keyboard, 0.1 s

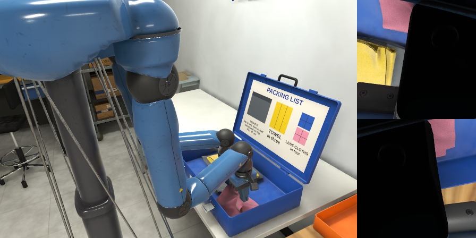R 211 723 751, 9 100 3, 91 -9 40, 2. L 168 723 852, 8 100 4, -91 9 -40, 2. Base. Camera 850, -3 43 90, 100 7 0

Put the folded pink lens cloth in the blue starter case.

R> d4 f5 w1 z2 L> d4 f3 w2 z2
